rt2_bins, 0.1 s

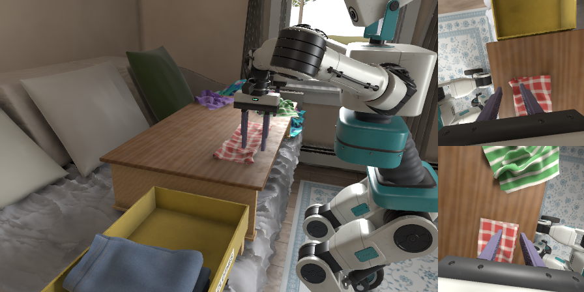R 409 -182 817, 0 0 -100, -100 -2 0, 49. L 379 189 816, 0 0 -100, 100 2 0, 49. Base. Camera 193 1060 1184, 30 -87 -39, -94 -33 2

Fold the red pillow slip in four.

0 127 130 122 128 128 128 163 128 128 121 128 128 128 167 128 128 128
